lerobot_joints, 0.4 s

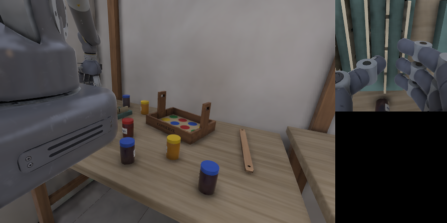R joints -44 54 -3 69 -10 62 -62, 573 482 141, 1 8 -100, 11 99 8, 14, tips 0 -20 176, 30 17 178, 0 17 178, -30 17 178. Torso joints 823. Base. Camera -53 -277 364, 86 40 -33, 44 -90 5
{"j1.pos": -43.6, "j2.pos": 54.5, "j3.pos": -2.8, "j4.pos": 69.2, "j5.pos": -9.9, "j6.pos": 62.2, "j7.pos": -62.5, "grip.pos": 9, "thumb_x.pos": 0.0, "thumb_y.pos": -19.9, "thumb_z.pos": 175.7, "index_x.pos": 30.3, "index_y.pos": 17.3, "index_z.pos": 178.0, "middle_x.pos": 0.0, "middle_y.pos": 17.3, "middle_z.pos": 178.0, "ring_x.pos": -30.3, "ring_y.pos": 17.2, "ring_z.pos": 178.0, "t1.pos": 823.1, "forward.pos": 0.0, "left.pos": 0.0, "turn_left.pos": 0.0}

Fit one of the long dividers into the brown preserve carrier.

{"j1.pos": -43.6, "j2.pos": 54.2, "j3.pos": -2.9, "j4.pos": 69.1, "j5.pos": -10.0, "j6.pos": 62.5, "j7.pos": -62.6, "grip.pos": 9, "thumb_x.pos": 0.0, "thumb_y.pos": -20.1, "thumb_z.pos": 175.6, "index_x.pos": 30.3, "index_y.pos": 17.7, "index_z.pos": 178.1, "middle_x.pos": 0.0, "middle_y.pos": 17.7, "middle_z.pos": 178.1, "ring_x.pos": -30.3, "ring_y.pos": 17.6, "ring_z.pos": 178.1, "t1.pos": 778.5, "forward.pos": 0.0, "left.pos": 0.0, "turn_left.pos": 0.0}
